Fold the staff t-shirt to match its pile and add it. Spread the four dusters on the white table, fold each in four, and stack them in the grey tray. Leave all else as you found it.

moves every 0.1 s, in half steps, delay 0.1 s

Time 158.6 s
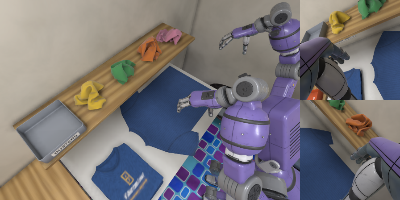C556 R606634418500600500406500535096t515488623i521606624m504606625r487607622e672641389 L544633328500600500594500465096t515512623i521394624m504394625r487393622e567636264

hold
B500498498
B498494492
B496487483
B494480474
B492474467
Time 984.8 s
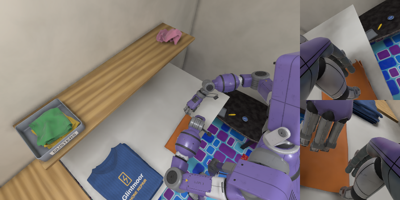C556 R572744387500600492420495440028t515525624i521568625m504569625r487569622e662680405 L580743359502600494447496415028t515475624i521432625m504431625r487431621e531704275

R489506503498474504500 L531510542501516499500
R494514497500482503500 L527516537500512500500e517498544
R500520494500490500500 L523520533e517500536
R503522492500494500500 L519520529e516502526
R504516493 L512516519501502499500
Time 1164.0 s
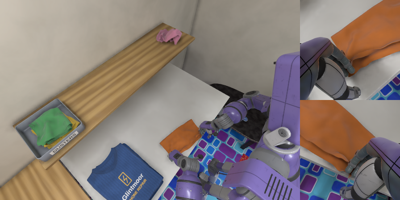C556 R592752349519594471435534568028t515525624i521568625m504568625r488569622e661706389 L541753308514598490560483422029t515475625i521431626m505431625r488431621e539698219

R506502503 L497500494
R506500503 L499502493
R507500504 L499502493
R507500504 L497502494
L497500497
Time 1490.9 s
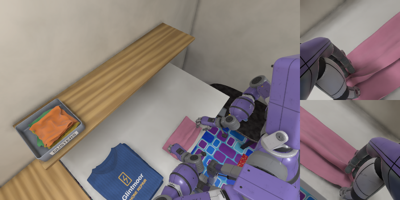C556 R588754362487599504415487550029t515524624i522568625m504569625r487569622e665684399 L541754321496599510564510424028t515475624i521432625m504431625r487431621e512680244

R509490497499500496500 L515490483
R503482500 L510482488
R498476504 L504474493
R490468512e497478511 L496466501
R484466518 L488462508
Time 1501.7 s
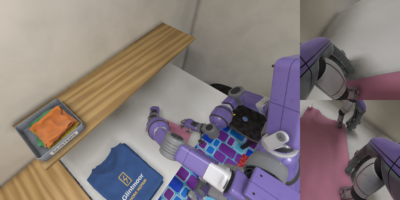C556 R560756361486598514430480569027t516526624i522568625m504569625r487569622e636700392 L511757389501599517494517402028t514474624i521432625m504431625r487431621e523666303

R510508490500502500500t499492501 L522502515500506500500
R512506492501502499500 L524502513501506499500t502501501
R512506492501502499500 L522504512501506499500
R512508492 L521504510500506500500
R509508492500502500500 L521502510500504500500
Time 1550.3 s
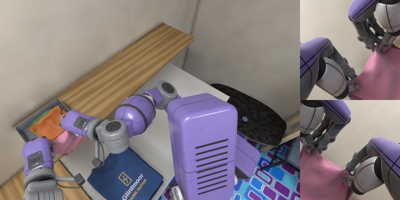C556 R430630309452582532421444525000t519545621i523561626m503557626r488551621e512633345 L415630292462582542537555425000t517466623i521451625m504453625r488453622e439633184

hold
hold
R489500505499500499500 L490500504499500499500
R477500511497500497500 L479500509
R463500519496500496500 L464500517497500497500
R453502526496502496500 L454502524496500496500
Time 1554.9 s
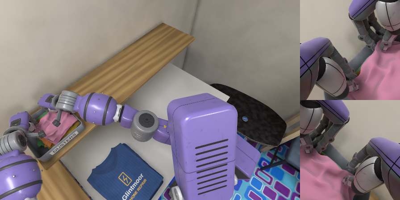C556 R387660343472595516411468533000t519545621i523561626m503557626r488551621e494636312 L371660325480595525547532417000t517466623i521451625m504453625r488453622e430637231

R500510503e502508514 L499510501
R500508500500500500500e498506507
L499504499
R500500500
hold
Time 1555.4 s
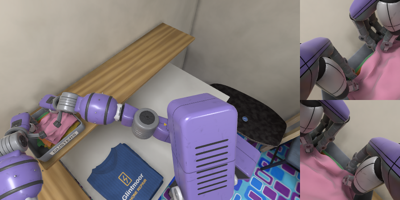C556 R386662343472595516411468533000t519545621i523561626m503557626r488551621e494638315 L371662326480595526547532417000t517466623i521451625m504453625r488453622e430638231

hold
hold
R501496499e495496477 L500496500t504459479
R501490499t501525486i497476490m502489494r500502500e495490472 L501490499t503465484i497520490m501508495r500496500
R501490499t498505497i498490496m501499497r500509501e500494494 L501488499t500485495i499501498m500494498r500492500
R501490499t496486503i498503499m501507499r500511500e505500520 L501490499t499503500i500486501m500488498r499482501
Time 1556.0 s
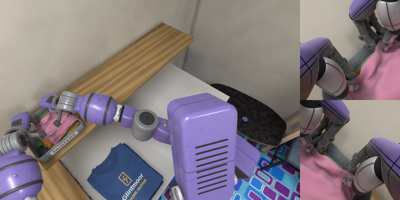C556 R387661343472595516411468533000t519545621i523561626m504557626r488551621e494637313 L371661326480595525547532417000t517466624i521451625m504453625r488453621e430638232

R503494500t496482503i497506499m500508499e505502517 L501492501t498508501i500483501m500483500r500487500
R503492500t497481503i499508500m500508501r500508500e500496500 L501490501t498512502i500484499m500484501r500491500
R501490499t499491501i500505500m500504500r500506500e500494492 L501490499t499507501i500492499m500491501r500495500
R501492499t500498500i500501500m500501500e502496493 L502490496t500502500i500498499m500498500r500496500
Re500496494 L501488499i500501500
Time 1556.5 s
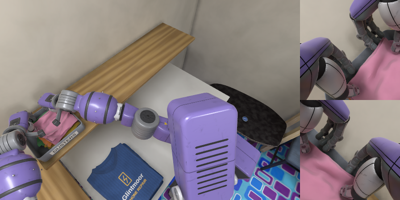C556 R387659343472595516411468534026t515526625i521567625m504567625r488565622e494636315 L371659326480595525547532417026t515473625i521432625m504432625r487436622e430637232

Ri500499500 L501488499
Rt500501500
hold
hold
R501494499e504502516 L500496500
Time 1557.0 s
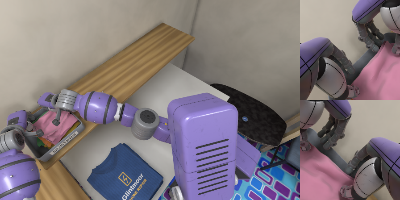C556 R387658343472595516411468533024t515527624i521566625m504567625r488567622e494636314 L371657325480595525547532417025t515473624i521433625m504433625r487433622e430636231

R503490497501500501500e512500536 L503490497
R509482495503500503500 L507482496
R514476492503500503500 L510474490
R522470488 L516472488
R526466487e524472540 L520468484499500499500
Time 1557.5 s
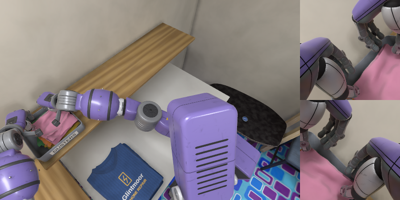C556 R389655342470594518412466533024t515527624i521566625m504567625r488567622e497635323 L373654324480595525547532417025t515473624i521433625m504433625r487433622e430634230

R536460485499500499500 L527466479496500496500
R544458486497500497500 L532462475496500496500
R553462483494498497500 L537466473496498496500
R557466482 L540470473496496496500
R563472485497498500500 L540476473496494493500
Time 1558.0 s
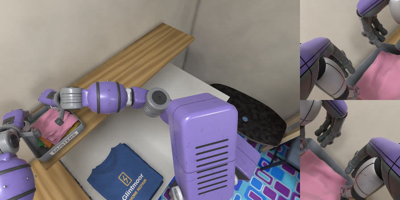C556 R398645337471594517412467533024t515527624i521566625m504567625r488567622e506628335 L380645318482596523548529417025t515473624i521433625m504433625r487433622e431630224

R568474485497496500500 L542478471496490493500
R575478486496496501500e558482555 L545480469497488494500e509478463
R581480486496496501500e558488552 L546482467496490496500
R589482487496496501500e558498552 L548484466496490496500
R591484488e560500548 L548486466496490496500
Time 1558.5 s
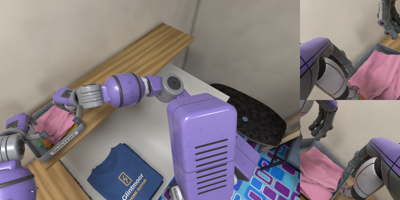C556 R416639334469594514411466532024t515527624i521566625m504567625r488567622e519624349 L391639311485597519556524421025t515473624i521433625m504433625r487433622e433625215

R577492491497496500500e553500538 L540494473497490494500
R557494493 L530496480499494496500
R530498497 L514498489
R510498499 L504498496
R500500500
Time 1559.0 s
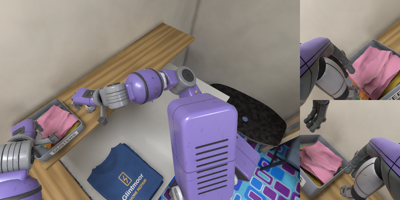C556 R434636331468594512411466530024t515527624i521566625m504567625r488567622e531625357 L400637304487598517562521424025t515473624i521433625m504433625r487433622e434623209

hold
L500500503500498500500t500499500i500501500m500501500r500501500
R508498503500496500500 L504504513501496501500t500495499
R521496508499494501500 L508508526504494504500t500499500
R534494515499490501500 L515512541508492509500t500495499i500502500m500501500
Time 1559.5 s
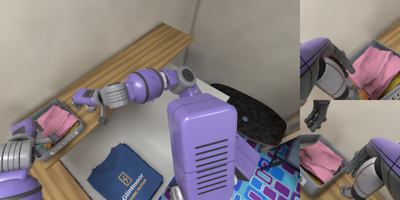C556 R434636331468594511411466529024t515527624i521566625m504567625r488567622e532625358 L400637305486598517563522425023t515472624i521434625m504434625r487434622e434623209

R541494519500488500500 L516516551511488512500t501490497i500505499m500503499
R543494522500486500500 L518520557512486513500t500499500i500499500m501500500
R543496522500486500500 L518522557512486513500t500505501i500499500m500499500
R543498525500486500500 L521526557512486513500i500498501m500499501
R543498528500486500500e550512521 L523530559512486513500t500504501e500496547
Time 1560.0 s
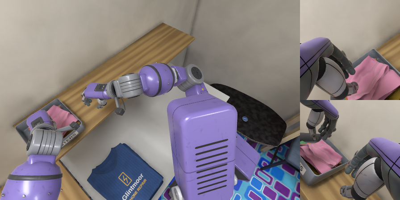C556 R444635336466594507408466520024t515527624i521566625m504567625r488567622e542628364 L404641318475594523567534434017t515468623i521435625m504435625r487434622e434623216

R540498528499488499500 L520530556511486512500
R536498526497488500500 L517530550511488512500
R529500522500488500500 L510532537508490512500
R521500516500490500500 L502530526507492510500
R517498512500492500500 L498530516
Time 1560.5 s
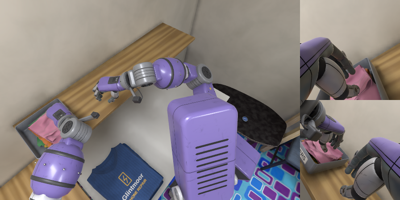C556 R454635342466594503407465510024t515527624i521566625m504567625r488567622e553632368 L408649331462588529569547446022t515472624i521435625m504435625r487434622e433624228

R512500510499494499500 L497528511501498501500
R507502507500496500500 L497522508
R503502503500496500500 L497516506
hold
hold
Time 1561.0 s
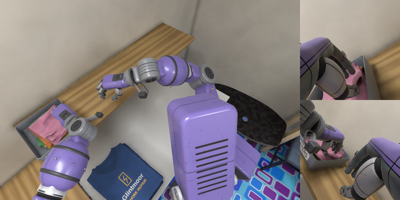C556 R457635344465594501406465504024t515527624i521566625m504567625r488567622e556634370 L407655334460587529570550448022t515472624i521435625m504435625r487434622e433627232

hold
L499504499
L500510500
L499514501
L496514504
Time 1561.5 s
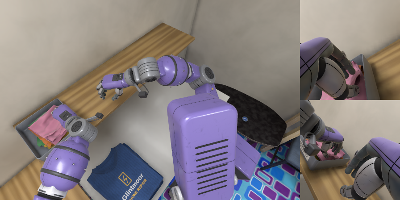C556 R457635344466594501406465504024t515527624i521566625m504567625r488567622e556634370 L407657334460587529570550448022t515472624i521435625m504435625r487434622e432628232

L493510507
L491508508501500499500e501498504
L488504508
L488502508
R500500500 L488502511
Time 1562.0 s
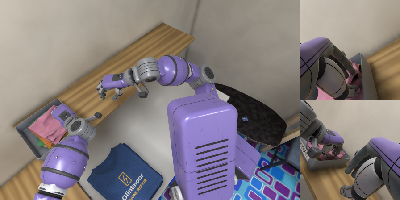C556 R457634344465594501406465504024t515527624i521566625m504567625r488567622e556634370 L405659336460587530570550449022t515472624i521435625m504435625r487434622e432628233

L488502511
L491500508
L491500505
hold
L499500501
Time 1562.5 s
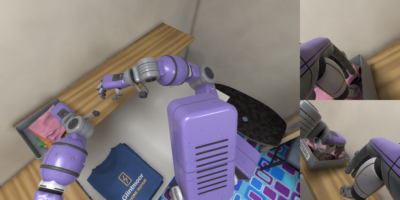C556 R457634344465594501406465504024t515527624i521566625m504567625r488567622e556634370 L403659338460587530570549448022t515472624i521435625m504435625r487434622e432629235

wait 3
Lt500497500i500503500m500503500r500503500
Lt500495500i500505500m500505500r500505500
Lt500495500i500505500m500505500r500505500
Lt500495500i500506500m500505500r500505500
Lt500496500i500506500m500505500r500505500
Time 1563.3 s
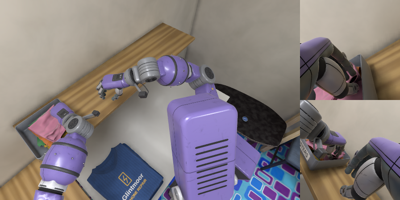C556 R457634344465594501406465504024t515527624i521566625m504567625r488567622e556634370 L403659338460587530570550449012t515467624i521440626m504440625r487439622e432629235

Lt500496500i500506500m500505500r500505500
Lt500495500i500506500m500505500r500505500
Lt500495500i500506500m500505500r500505500
Lt500495500i500507499m500506500r500505500
Lt500494500i500507498m500506500r500506500
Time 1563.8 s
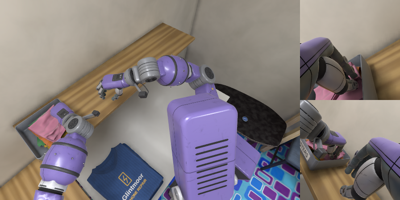C556 R457634344465594501406465504024t515527624i521566625m504567625r488567622e556634370 L403659338460587530570550449001t515463625i521447626m504447626r487447622e433629235

Lt500493499i500504499m500504499r500506500
Lt502479492i498513495m501506496
Lt504463482i496522489m501511493
Lt507453471i496529484m501515491
hold
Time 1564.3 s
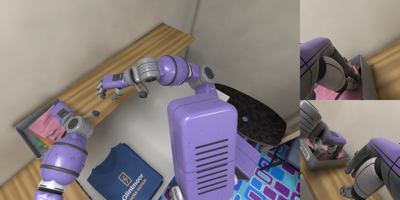C556 R457634344465594501406465504024t515527624i521566625m504567625r488567622e556634370 L403659338460587530570550449000t515461625i522449626m504450626r487453622e433629235

hold
Lt507456473
hold
hold
hold
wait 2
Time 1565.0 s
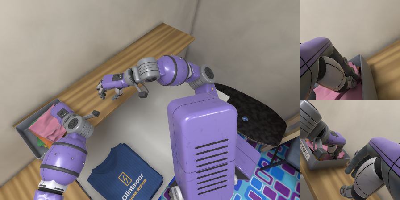C556 R457634344465594501406465504024t515527624i521566625m504567625r488567622e556634370 L403659338460587530570550449000t514459624i522449626m505450626r487453622e432629235

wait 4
L501498499
L503496497
L506494494
L509492495
L510494493
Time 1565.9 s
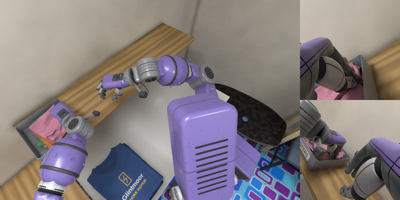C556 R457634344465594501406465504024t515527624i521566625m504567625r488567622e556634370 L403658337460587530570550449000t514459624i522449626m505450626r487453622e433629234

L510496493
L509498492
L512498492
L510500493
L507500496
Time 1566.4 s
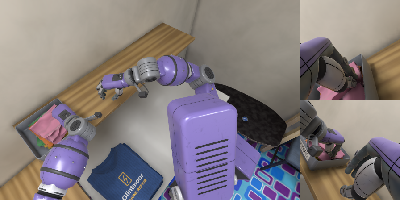C556 R457634344465594501406465504024t515527624i521566625m504567625r488567622e556634370 L406657335460587530570550449000t514459624i522449626m505450626r487453622e432628233

L503500497
hold
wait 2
L500496500
L501494499
L501492499
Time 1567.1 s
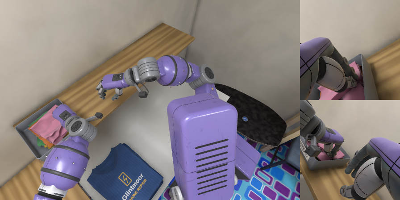C556 R457634344465594501406465504024t515527624i521566625m504567625r488567622e556634370 L407657335460587530570550449000t514459624i522449626m505450626r487453622e432628232

L501490499
L500488500
L500488500
L500492500
L500494500
